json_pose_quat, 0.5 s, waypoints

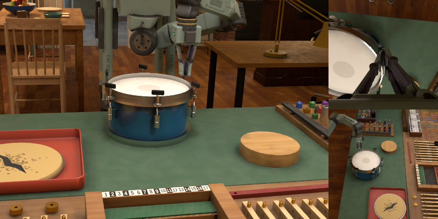R 615 67 180, 0 0 -100, -8 100 0, 7. Base. Camera 2031 -313 554, -92 21 -33, 20 98 4
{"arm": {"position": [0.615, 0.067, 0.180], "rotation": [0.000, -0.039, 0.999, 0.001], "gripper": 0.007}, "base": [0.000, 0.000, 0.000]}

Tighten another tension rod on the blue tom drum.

{"arm": {"position": [0.616, 0.067, 0.181], "rotation": [0.001, 0.471, 0.882, 0.000], "gripper": 0.000}}
